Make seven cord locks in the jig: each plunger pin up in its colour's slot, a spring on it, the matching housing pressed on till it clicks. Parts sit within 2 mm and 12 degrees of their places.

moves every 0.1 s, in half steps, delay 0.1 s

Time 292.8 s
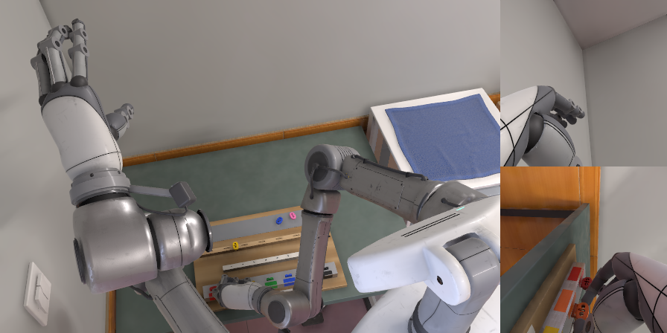C550 R465796401483558580402493484010t517533622i518569623m507548570r489546561e531715426 L446595370496517598537592486104t509510633i525388635m506387635r489387631e441685356

Rt500502499i500498499
Rt500501500i500499500
Rt500499500i500501500
hold
Rt500499500i500501500
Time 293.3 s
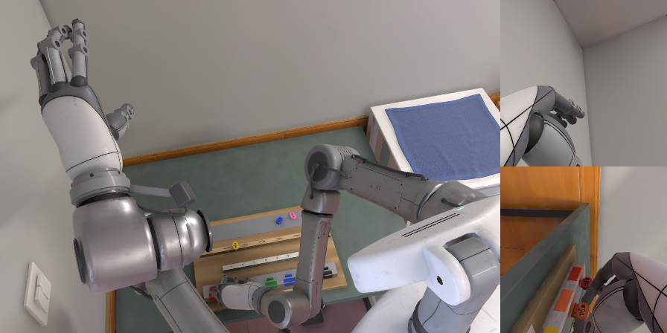C550 R465796401483558580402493484011t517532622i518570624m507548570r489546561e531715426 L446595370496517598537592486104t509510633i525388635m506387635r489387631e441685356

Rt500498500i500501500
Rt500498500i500502500
hold
R503496499
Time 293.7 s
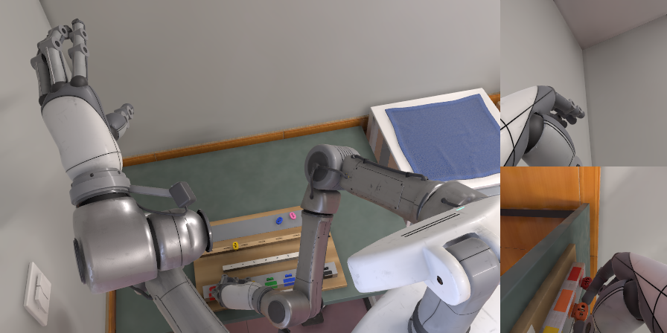C550 R465796401483558580402493484014t516530622i518571624m507548570r489546561e531715426 L446595370496517598537592486104t509510633i525388635m506387635r489387631e441685356

R503492499
R501484498498500499500m500500503r500499502
R501478498494500500500m500499506r500499506
R501478503480500496500t501503500i500496500m500499510r500498510
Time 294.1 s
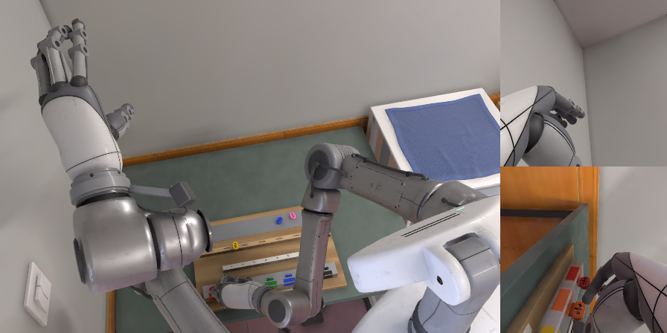C550 R465794400483559579402493484015t516530622i518572624m507548571r489545562e531713428 L446595370496517598537592486104t509510633i525388635m506387635r489387631e441685356

R501484507458500492500t501504500i500495500e538452546
R503486510435500489500t501504500i500495500e560440559
R502486512420498485500t500504500i500495500e579430567
R501486513415496480500t501504500i501495500e583434560
